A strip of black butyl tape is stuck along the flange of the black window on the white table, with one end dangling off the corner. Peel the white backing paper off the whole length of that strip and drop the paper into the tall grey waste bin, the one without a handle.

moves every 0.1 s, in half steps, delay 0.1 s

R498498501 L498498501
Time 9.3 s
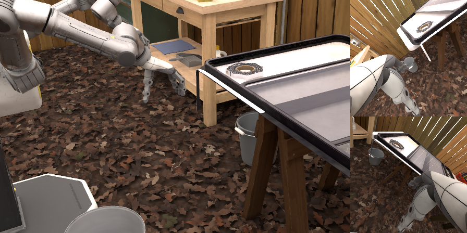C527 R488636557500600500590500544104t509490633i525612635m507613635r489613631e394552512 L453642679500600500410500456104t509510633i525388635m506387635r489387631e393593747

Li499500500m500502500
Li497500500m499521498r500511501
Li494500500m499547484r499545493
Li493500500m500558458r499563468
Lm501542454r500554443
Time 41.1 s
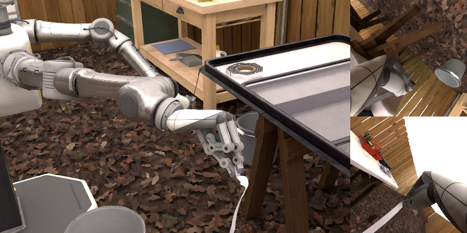C527 R530607407543572445577439481000t517540636i519553635m507549568r488546560e427597500 L513704684547521585422465552000t517459635i518444636m507452568r489453560e420621690

Rt506543478 Lt505462480
Rt506543478 Lt505462480
Rt506543478 Lt505462480
Rt506543478 Lt505462480
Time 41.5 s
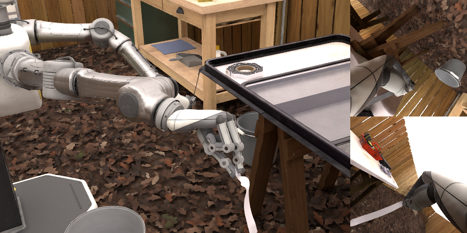C527 R530607407543572445577439481000t517540636i519553635m507549568r488546560e427597500 L513704685547521585422465552000t517459635i518444636m507452568r489453560e420621690

Rt506543478 Lt505462480
Rt506543478 Lt505462480
Rt506543478 Lt505462480
Rt506543478 Lt505462480
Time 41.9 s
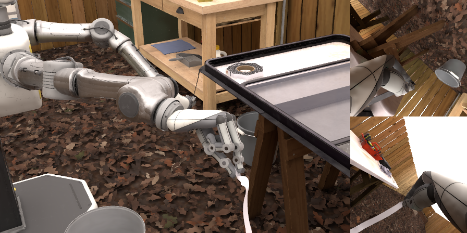C527 R530607407543572445577439481000t517540636i519553635m507549568r488546560e427597500 L513704684547521585422465552000t517459635i518444636m507452568r489453560e420621690

Rt506543478 Lt505462480
Rt506543478 Lt505462480
Rt506543478 Lt505462480
Rt506543478 Lt505462480
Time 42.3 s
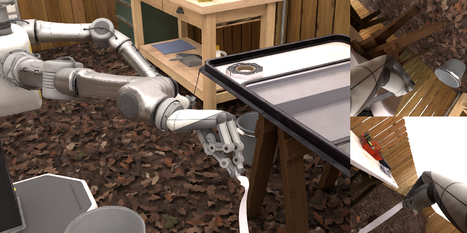C527 R530607407543572445577439481000t517540636i519553635m507549568r488546560e427597500 L513704684547521585422465552000t517459635i518444636m507452568r489453560e420621690

Rt506543478 Lt505462480
Rt506543478 Lt505462480
Rt506543478 Lt505462480
Rt506543478 Lt505462480
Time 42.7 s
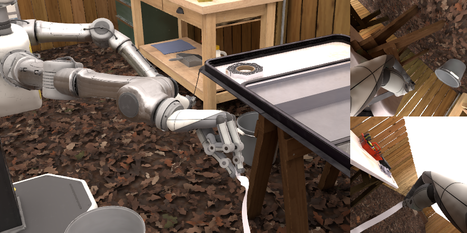C527 R530607407543572445577439481000t517540636i519553635m507549568r488546560e427597500 L513704684547521585422465552000t517459635i518444636m507452568r489453560e420621690

Rt506543478 Lt505462480
Rt506543478 Lt505462480
Rt506543478 Lt505462480
Rt506543478 Lt505462480
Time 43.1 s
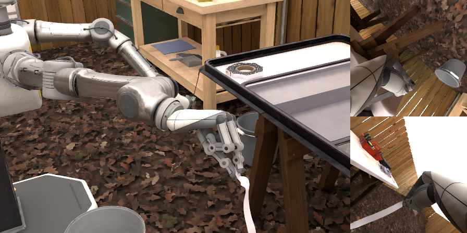C527 R530607407543572445577439481000t517540636i519553635m507549568r488546560e427597500 L513704684547521585422465552000t517459635i518444636m507452568r489453560e420621690

Rt506543478 Lt505462480
Rt506543478 Lt505462480
Rt506543478 Lt505462480
Rt506543478 Lt505462480
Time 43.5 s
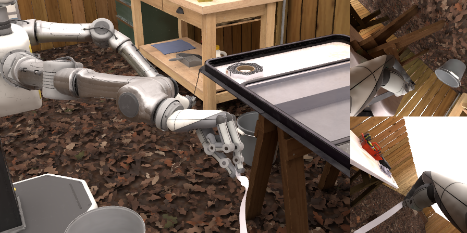C527 R530607407543572445577439481000t517540636i519553635m507549568r488546560e427597500 L513704684547521585422465552000t517459635i518444636m507452568r489453560e420621690

Rt506543478 Lt505462480
Rt506543478 Lt505462480
Rt506543478 Lt505462480
Rt506543478 Lt505462480
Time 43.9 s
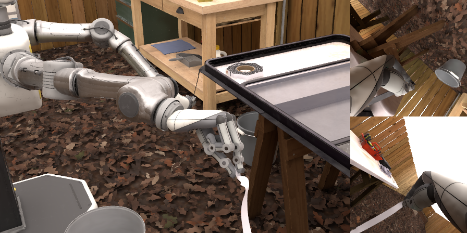C527 R530607407543572445577439481000t517540636i519553635m507549568r488546560e427597500 L513704684547521585422465552000t517459635i518444636m507452568r489453560e420621690

Rt506543478 Lt505462480
Rt506543478 Lt505462480
Rt506543478 Lt505462480
Rt506543478 Lt505462480
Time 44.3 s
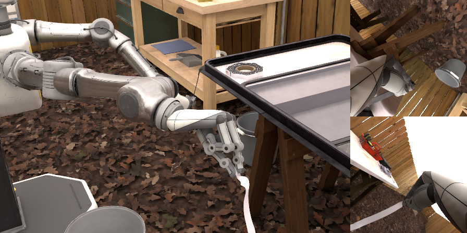C527 R530607407543572445577439481000t517540636i519553635m507549568r488546560e427597500 L513704684547521585422465552000t517459635i518444636m507452568r489453560e420621690

Rt506543478 Lt505462480
Rt506543478 Lt505462480
Rt506543478 Lt505462480
Rt506543478 Lt505462480
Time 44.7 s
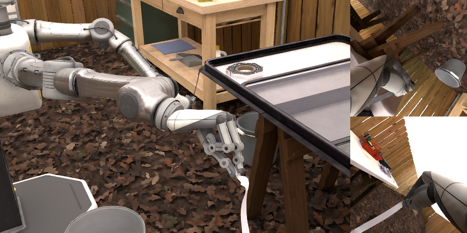C527 R530607407543572445577439481000t517540636i519553635m507549568r488546560e427597500 L513704684547521585422465552000t517459635i518444636m507452568r489453560e420621690

Rt506543478 Lt505462480
Rt506543478 Lt505462480
Rt506543478 Lt505462480
Rt506543478 Lt505462480
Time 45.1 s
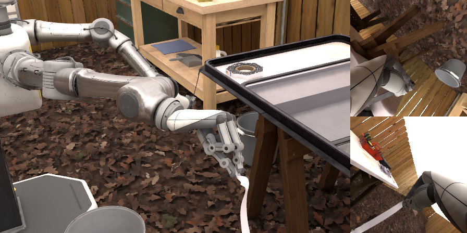C527 R530607407543572445577439481000t517540636i519553635m507549568r488546560e427597500 L513704684547521585422465552000t517459635i518444636m507452568r489453560e420621690

Rt506543478 Lt505462480
Rt506543478 Lt505462480
Rt506543478 Lt505462480
Rt506543478 Lt505462480
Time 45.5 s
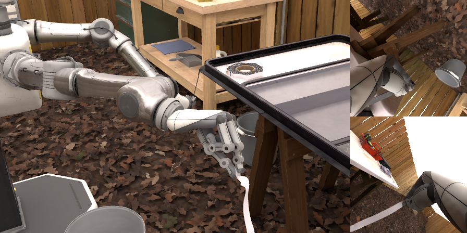C527 R530607407543572445577439481000t517540636i519553635m507549568r488546560e427597500 L513704684547521585422465552000t517459635i518444636m507452568r489453560e420621690

Rt506543478 Lt505462480
Rt506543478 Lt505462480
Rt506543478 Lt505462480
Rt506543478 Lt505462480
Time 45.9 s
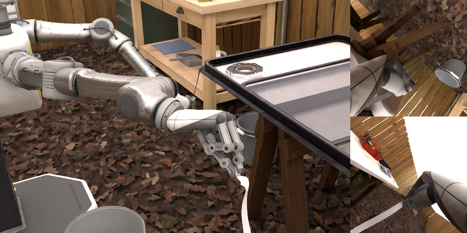C527 R530607407543572445577439481000t517540636i519553635m507549568r488546560e427597500 L513704684547521585422465552000t517459635i518444636m507452568r489453560e420621690

Rt506543478 Lt505462480
Rt506543478 Lt505462480
Rt506543478 Lt505462480
Rt506543478 Lt505462480
